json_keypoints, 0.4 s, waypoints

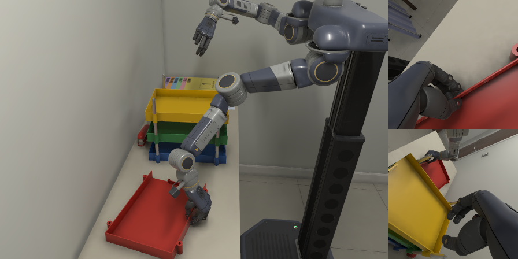R 498 -188 430, 42 6 -91, -3 100 5, 28, tips 15 25 125, 23 68 125, 6 68 125, -10 40 66, -21 39 60. L 473 399 20, 33 -8 -94, 92 -21 34, 0, tips 16 -39 124, 27 -52 126, 5 -53 124, -10 -41 64, -21 -39 58. Base. Camera 384 1202 868, 9 -85 -52, -99 -10 0
{"right": {"points": [448.0, -194.9, 538.9, 499.0, -212.1, 428.9, 497.6, -164.1, 431.3], "thumb": [14.9, 25.0, 124.7], "index": [23.5, 67.8, 125.1], "middle": [6.1, 68.4, 125.4], "ring": [-9.8, 40.2, 66.4], "little": [-21.3, 39.0, 60.0]}, "left": {"points": [434.0, 408.9, 133.2, 482.3, 396.9, 23.6, 463.9, 401.1, 16.9], "thumb": [16.2, -39.1, 124.0], "index": [27.4, -52.3, 125.7], "middle": [4.5, -53.2, 124.2], "ring": [-10.1, -40.7, 63.9], "little": [-21.1, -39.0, 57.7]}, "base": [0.0, 0.0, 0.000]}

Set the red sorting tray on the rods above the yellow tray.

{"right": {"points": [447.7, -195.1, 539.0, 498.7, -212.2, 429.1, 497.3, -164.4, 431.5], "thumb": [15.0, 24.4, 124.3], "index": [23.5, 67.9, 125.1], "middle": [6.1, 67.9, 125.2], "ring": [-9.8, 41.0, 65.9], "little": [-20.9, 39.0, 60.4]}, "left": {"points": [434.1, 409.8, 163.0, 482.9, 397.7, 53.5, 464.6, 402.0, 46.7], "thumb": [20.5, -75.7, 102.9], "index": [18.4, -31.0, 115.2], "middle": [4.5, -36.4, 114.6], "ring": [-10.0, -40.6, 59.6], "little": [-20.4, -39.7, 53.9]}, "base": [-0.1, 0.0, 0.000]}
